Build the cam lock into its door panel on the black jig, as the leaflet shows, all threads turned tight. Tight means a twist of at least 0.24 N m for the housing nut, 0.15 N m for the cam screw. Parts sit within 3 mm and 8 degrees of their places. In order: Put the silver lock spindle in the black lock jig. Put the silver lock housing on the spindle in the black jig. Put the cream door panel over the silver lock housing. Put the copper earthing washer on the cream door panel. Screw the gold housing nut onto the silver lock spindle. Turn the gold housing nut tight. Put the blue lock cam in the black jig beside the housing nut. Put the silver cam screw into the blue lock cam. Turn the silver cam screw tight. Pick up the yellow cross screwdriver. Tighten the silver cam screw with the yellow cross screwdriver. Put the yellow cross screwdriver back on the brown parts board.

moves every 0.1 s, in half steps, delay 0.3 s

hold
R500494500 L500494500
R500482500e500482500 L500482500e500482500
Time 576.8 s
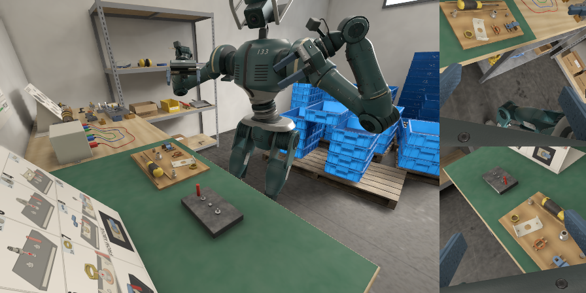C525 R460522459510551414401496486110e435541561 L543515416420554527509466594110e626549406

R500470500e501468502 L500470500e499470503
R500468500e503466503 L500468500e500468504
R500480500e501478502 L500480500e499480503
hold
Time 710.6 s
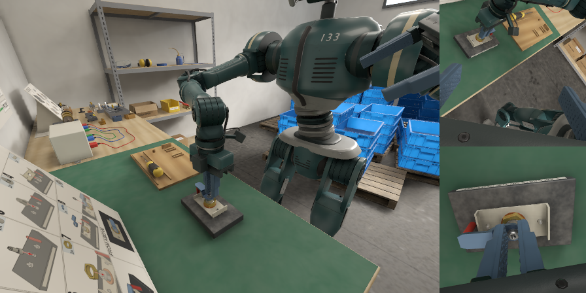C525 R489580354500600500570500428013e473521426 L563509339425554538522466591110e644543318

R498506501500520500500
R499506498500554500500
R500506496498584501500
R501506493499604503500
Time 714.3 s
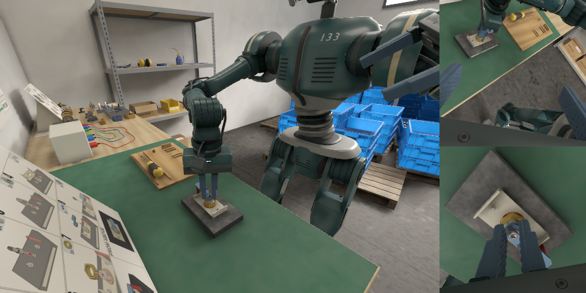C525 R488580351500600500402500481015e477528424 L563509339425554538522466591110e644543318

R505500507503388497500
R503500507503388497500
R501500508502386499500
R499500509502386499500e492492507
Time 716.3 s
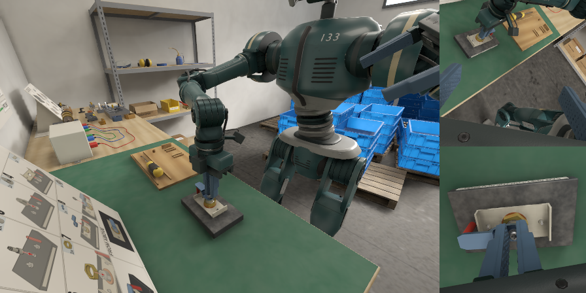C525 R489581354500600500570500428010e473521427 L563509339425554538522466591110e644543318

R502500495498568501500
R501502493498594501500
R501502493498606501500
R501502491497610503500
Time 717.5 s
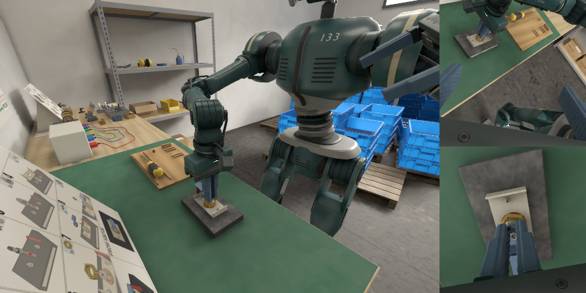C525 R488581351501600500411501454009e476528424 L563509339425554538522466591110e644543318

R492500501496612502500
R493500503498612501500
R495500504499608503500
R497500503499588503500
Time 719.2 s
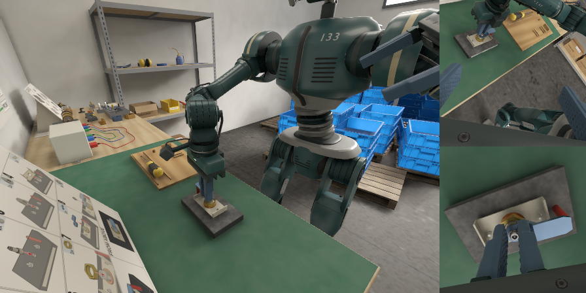C525 R486581352500600500449500586013e479535425 L563509339425554538522466591110e644543318

R507500495503392497500
R506500498503388497500
R506500500502386499500
R509500501502388499500
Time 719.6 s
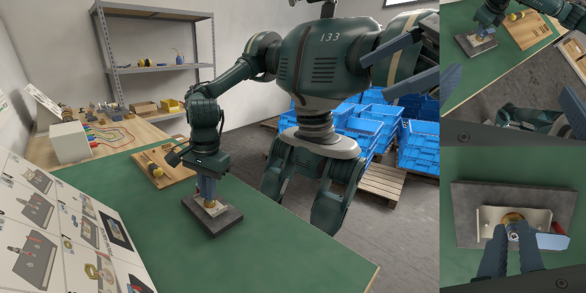C525 R486581351500600500413500549013e478532425 L563509339425554538522466591110e644543318

R508500503502388499500
R506500504503388497500e494490502
R504500505503388497500
R504502505503388497500
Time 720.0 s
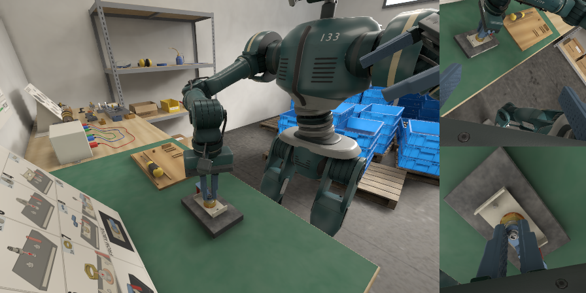C525 R488581351499600500408500460013e476527424 L563509339425554538522466591110e644543318

R503500507502388499500
R501500508502388499500
R501500508502388499500
R499502507503388497500
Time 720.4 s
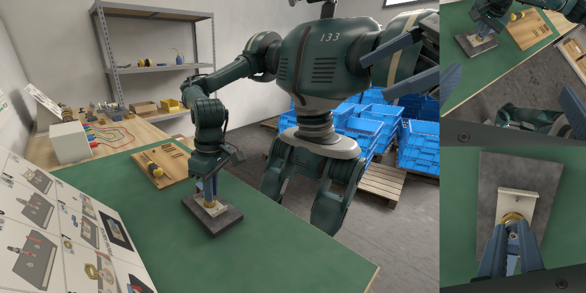C525 R489581352500600500457500410013e475525425 L563509339425554538522466591110e644543318

R497502508504400498500e495494504
R498502505502424499500
R499502503502454499500
R500500500500480500500
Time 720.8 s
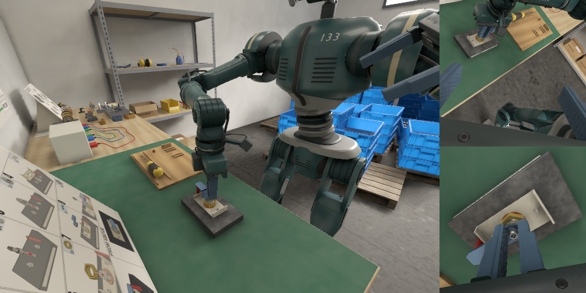C525 R489581354500600500537500407013e473522426 L563509339425554538522466591110e644543318

R499500498500494500487
hold
R500500500
hold
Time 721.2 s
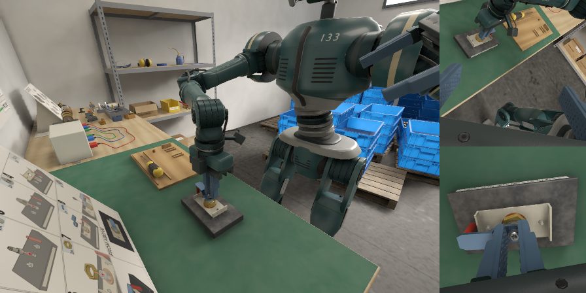C525 R489581354500600500569500428013e473522426 L563509339425554538522466591110e644543318

R500500500500520500500
R501500497498552501500
R502500495498580501500
R501500493498600501500
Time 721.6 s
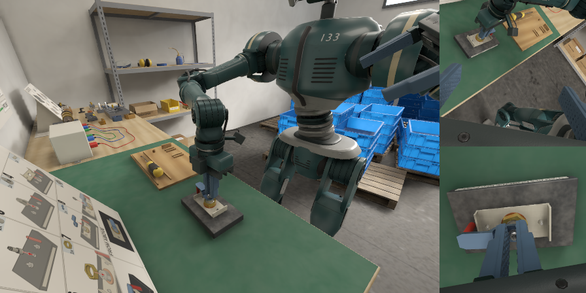C525 R489581354500600500569500428010e473521426 L563509339425554538522466591110e644543318

R501500491496608502500
R501500491497610503500
R499500492496612502500
R497500493496612502500
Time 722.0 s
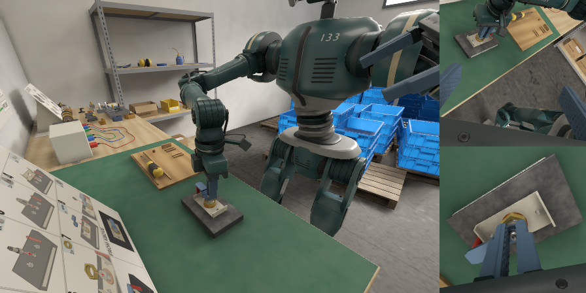C525 R489581353500600500513500401010e474524425 L563509339425554538522466591110e644543318

R495500493496612502500
R493500494497612503500e510520498
R493500494497612503500
R492500497496610502500
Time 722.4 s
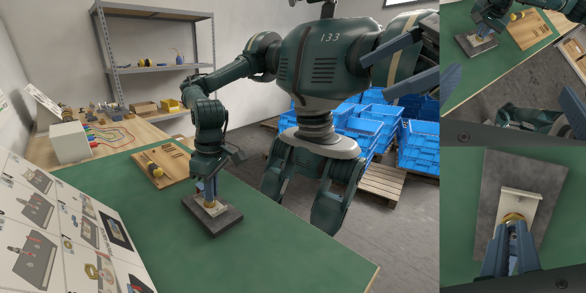C525 R489581352500600500438500422010e475526425 L563509339425554538522466591110e644543318

R491500499496612502500
R492500501498612501500
R492500501499612503500
R493500503499612503500
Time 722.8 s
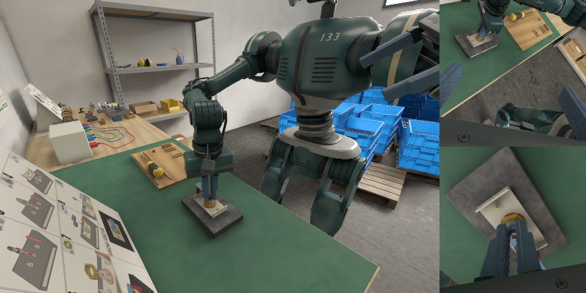C525 R487581351500600500400500492009e477530425 L563509339425554538522466591110e644543318

R495500504499598503500
R497500503499574503500
R499500503498546501500
hold
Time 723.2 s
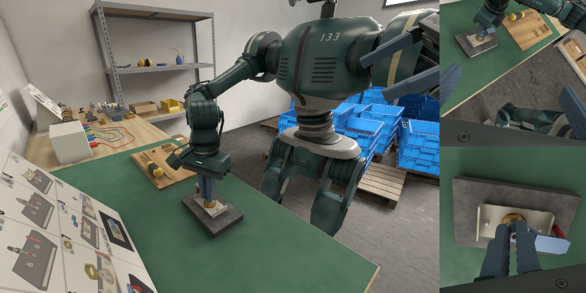C525 R486581352500600500426500567009e478534425 L563509339425554538522466591110e644543318

R500500500500504500500
hold
hold
R500500500500500500510
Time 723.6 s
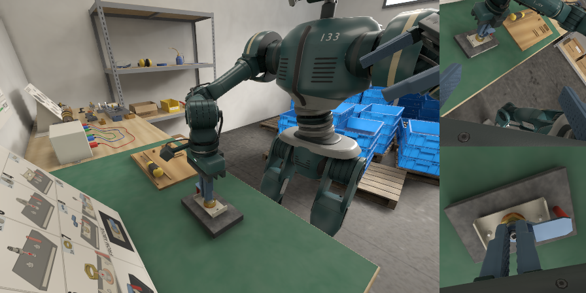C525 R486581352500600500447500585009e479535426 L563509339425554538522466591110e644543318

R500500500500500500504
hold
hold
hold
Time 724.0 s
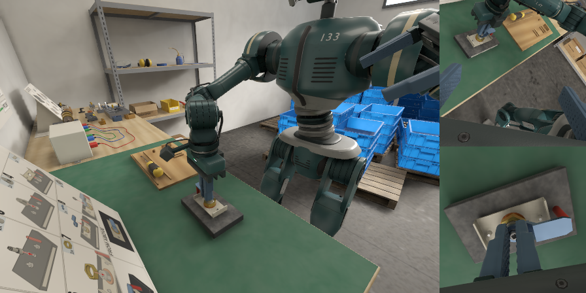C525 R486581352500600500447500585011e479534426 L563509339425554538522466591110e644543318

hold
R499500498500482500500
R501498497500450500500
R503496497502420499500e496490495
R507498495502400499500
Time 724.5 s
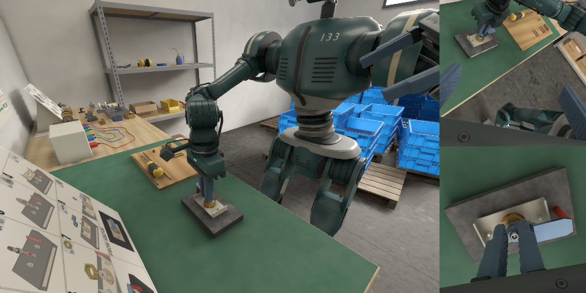C525 R486581352500600500447500585013e479534426 L563509339425554538522466591110e644543318

R507500495502392499500
R506500498502390499500
R506500500503390497500
R507500501503388497500
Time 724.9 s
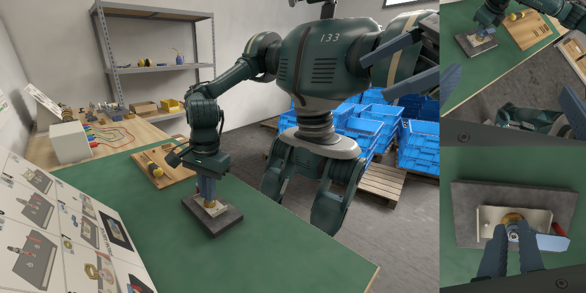C525 R486581351500600500412500548013e478532425 L563509339425554538522466591110e644543318

R508500503502388499500
R506500504502388499500e494488502
R504500505504390498500
R504500505503390497500
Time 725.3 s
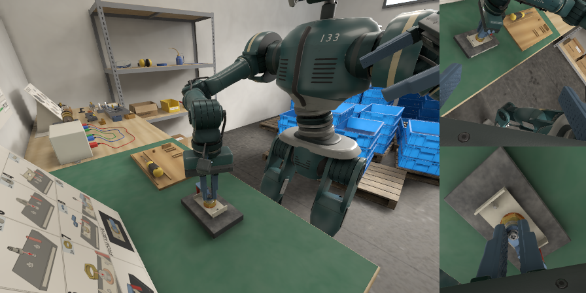C525 R488581351500600500405500469013e476528424 L563509339425554538522466591110e644543318

R505500507501388497500
R501500508502388499500
R501502508504390498500
R499502507504390498500e495494504
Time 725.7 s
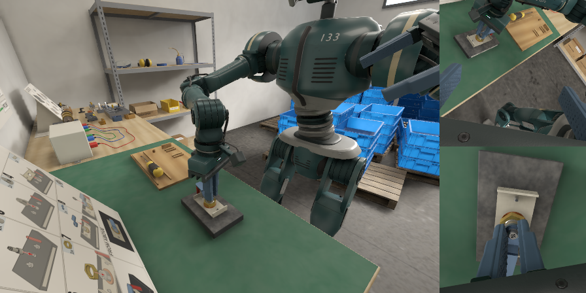C525 R489581352500600500457500410013e475525425 L563509339425554538522466591110e644543318

R498502505501402497500
R498502505501426497500
R499500503502454499500
hold
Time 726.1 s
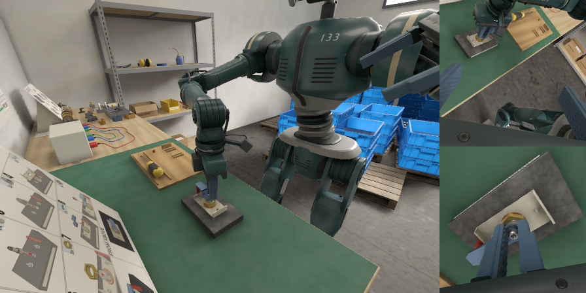C525 R489581353500600500536500407013e473522426 L563509339425554538522466591110e644543318

R500500500500496500487
hold
hold
hold
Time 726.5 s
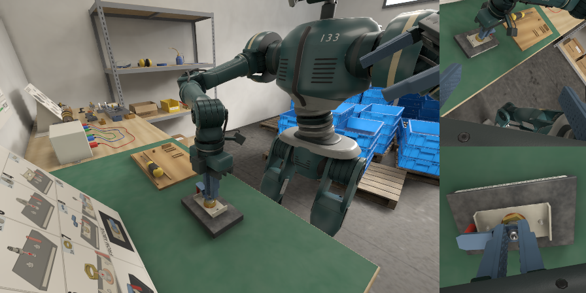C525 R489581354500600500567500426013e473522426 L563509339425554538522466591110e644543318

R499500498500518500500
R501500497498550501500
R502500495499580503500
R501500493499598503500
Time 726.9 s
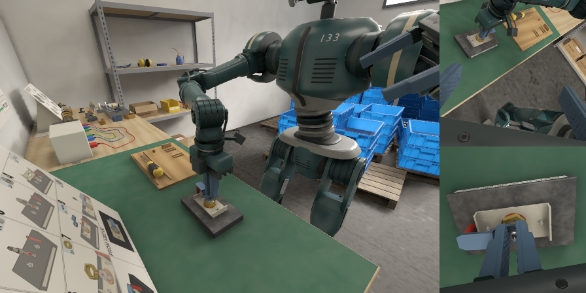C525 R489581354500600500567500425010e473522426 L563509339425554538522466591110e644543318

R501500491498606501500
R499500492496610502500
R499500492496610502500
R497500493496612502500
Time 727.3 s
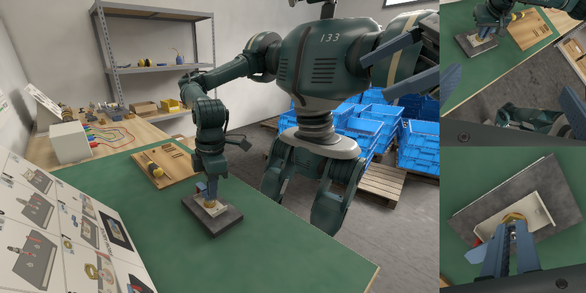C525 R489581353500600501513501401009e474524425 L563509339425554538522466591110e644543318

R495500493497610503500
R495502493497610503500e510520498
R493500494496610502500
R492500497496610502500
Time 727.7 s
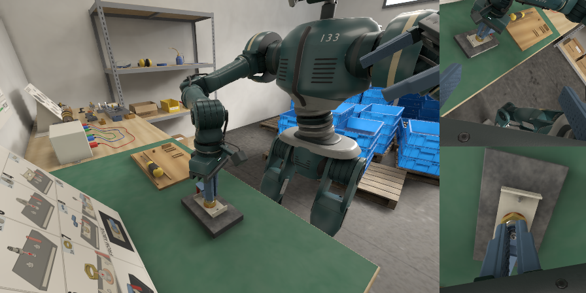C525 R489581352500600500445500416009e475526425 L563509339425554538522466591110e644543318

R493500499497610503500
R491500499499610503500
R492500501498612501500
R493500503496610502500
